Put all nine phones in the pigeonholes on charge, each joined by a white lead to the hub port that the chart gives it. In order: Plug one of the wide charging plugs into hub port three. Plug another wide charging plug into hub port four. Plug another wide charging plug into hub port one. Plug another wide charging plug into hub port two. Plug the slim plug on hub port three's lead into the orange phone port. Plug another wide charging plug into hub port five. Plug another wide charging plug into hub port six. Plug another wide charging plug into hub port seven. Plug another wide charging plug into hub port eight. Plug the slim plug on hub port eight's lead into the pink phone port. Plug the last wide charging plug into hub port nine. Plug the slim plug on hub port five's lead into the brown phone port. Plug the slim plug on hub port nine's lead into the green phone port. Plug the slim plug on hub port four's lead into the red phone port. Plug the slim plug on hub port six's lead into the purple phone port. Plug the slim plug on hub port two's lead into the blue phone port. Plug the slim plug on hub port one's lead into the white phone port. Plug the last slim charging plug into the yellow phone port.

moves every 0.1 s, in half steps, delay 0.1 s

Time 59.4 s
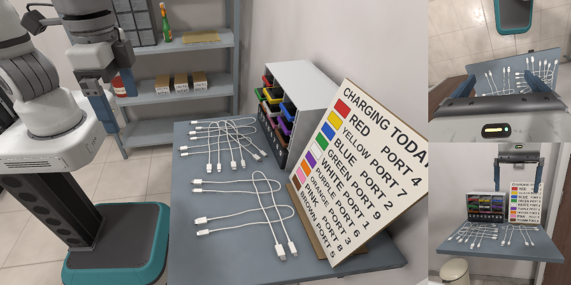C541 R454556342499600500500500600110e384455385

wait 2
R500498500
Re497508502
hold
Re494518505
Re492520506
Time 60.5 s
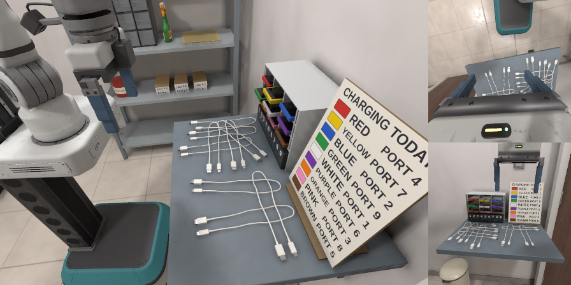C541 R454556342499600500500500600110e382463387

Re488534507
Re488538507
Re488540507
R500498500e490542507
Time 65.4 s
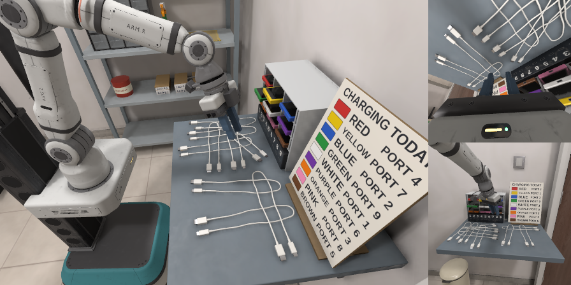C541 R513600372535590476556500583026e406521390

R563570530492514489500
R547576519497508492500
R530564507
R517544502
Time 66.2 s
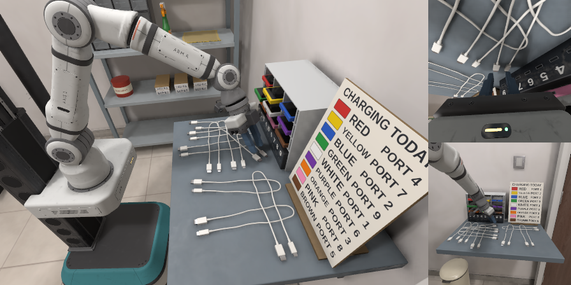C541 R526618378539587469563500577026e421527393

hold
R496510495500506500495
R494522489500508500500
R496532491500506500500
R496532495
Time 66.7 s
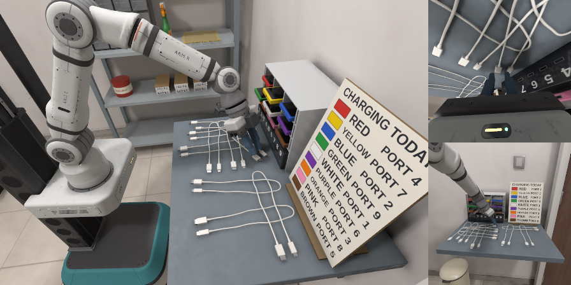C541 R526622376538587467566500575021e422527393

R497528500500502500500
R498518501
R501508502
hold
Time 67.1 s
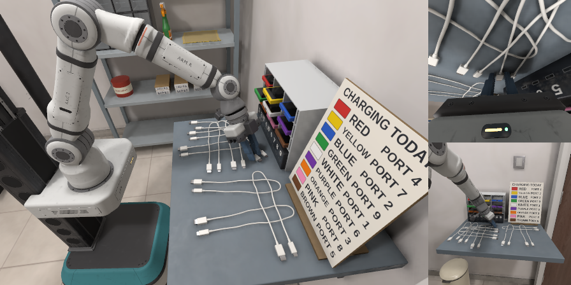C541 R525626376537587467567500574021e424528393

hold
R500504500500500500478
hold
hold
hold
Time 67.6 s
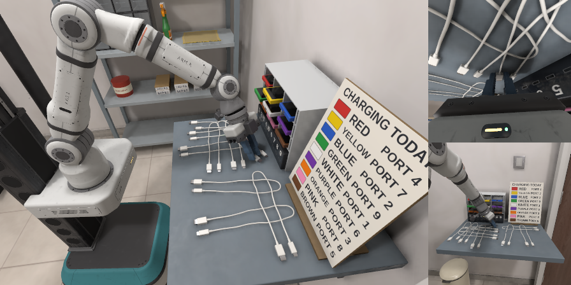C541 R525626376537586466567500574015e423528393

hold
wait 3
R501488502
R501470504501498502500
R497442512500490500500
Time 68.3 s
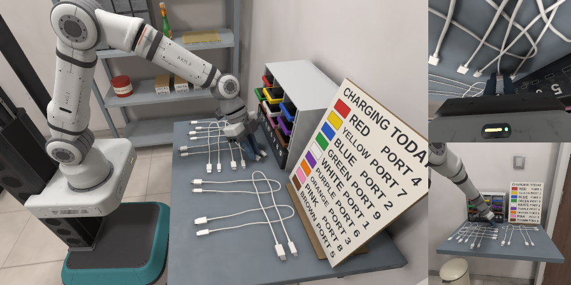C541 R525623376537587467567500575015e422528393

R488430527500480500500
R476446561500456500500
R467476593500432500500
R475496612500418500500
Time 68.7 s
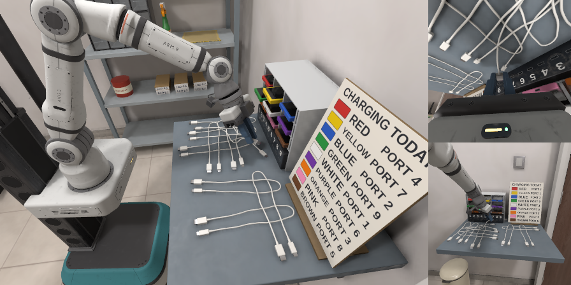C541 R521613387545587479542500591015e411523394

R491502614500418500500
R518518600500430500500
R535530576500448500500
R538536544500470500500
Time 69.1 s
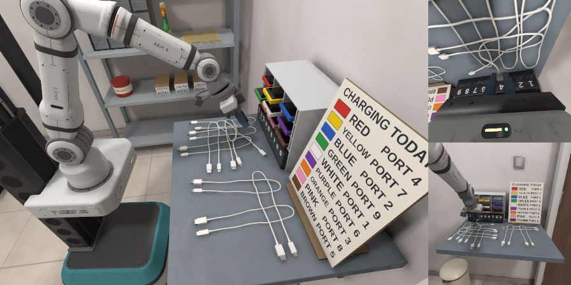C541 R523616407550587502495501600015e412523396

R529530518
R515516504
hold
hold
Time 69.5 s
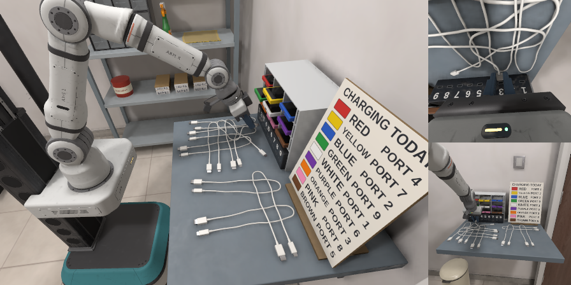C541 R527620410550586505490500599015e417525397

hold
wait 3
R504500502
R508502501
R511502502
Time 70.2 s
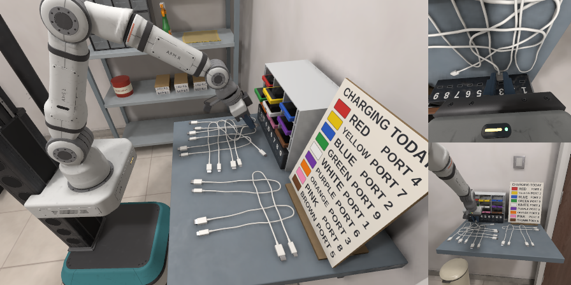C541 R527620410550587505490500599015e418525397

R511500502
R512498503
R514500502
R513500500
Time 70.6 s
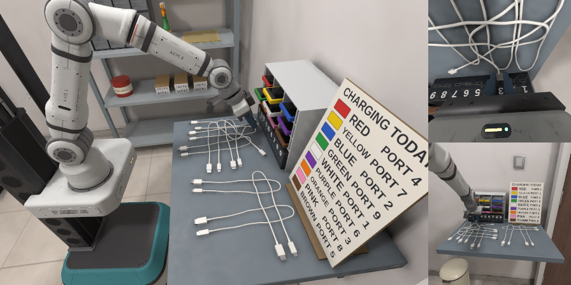C541 R530620410550587505490500599015e420526397

R513500500
R511500502
R514500502
R517500502
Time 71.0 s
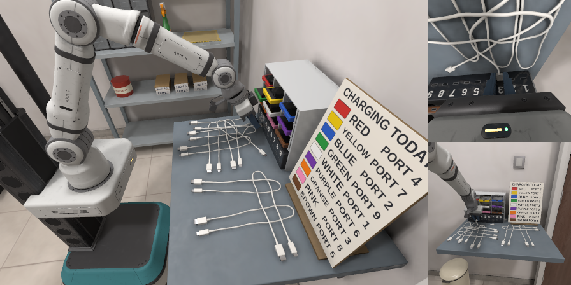C541 R532620410549587505490501599015e421527397

R520500503
R520500503
R521500501
R524500502
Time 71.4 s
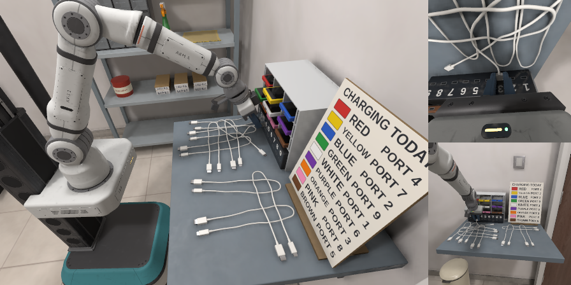C541 R533620410548587504490501599015e423528397

R503502500500500500500
R502502499500500497500
hold
hold
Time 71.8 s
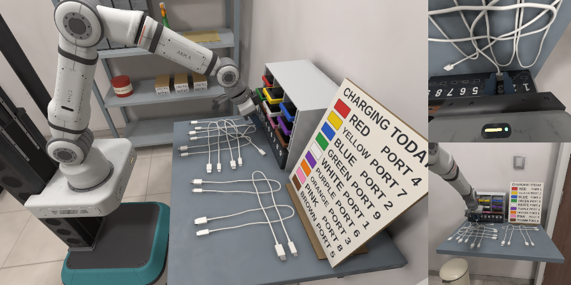C541 R533620410549587505490500599015e422528397

hold
hold
R503500500500500497510
R503498500500500497506
hold
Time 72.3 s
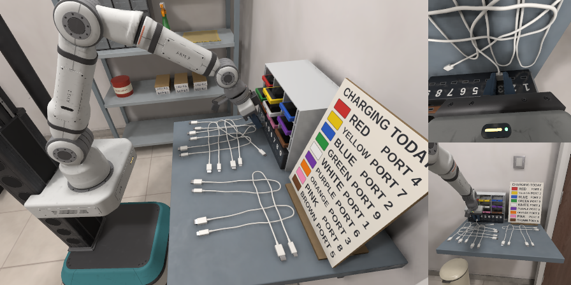C541 R533620411550587505490500599022e422528397

hold
R497498500
R490486500
R481474492500506500500
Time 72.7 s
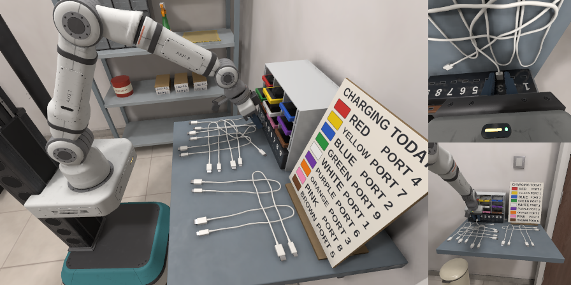C541 R533620410550587505490500599021e421527397

R467466473500528500500
R458468451500552500503
R454478437501570502500
R457492427501582502500
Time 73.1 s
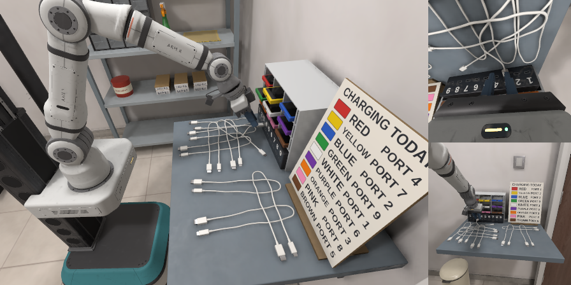C541 R526614404550587493514500599023e413524397

R457500417500592500500
R454502412500596500500
R451500412500600500500
R451502412500600500500
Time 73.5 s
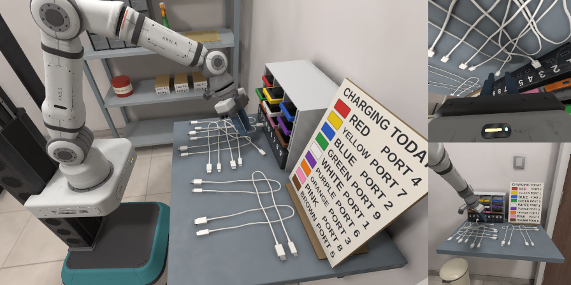C541 R517613387536587465570500571024e414524396

R453508418500596500500
R456516425501586502500
R468528451500558503500
R486532478498528501500
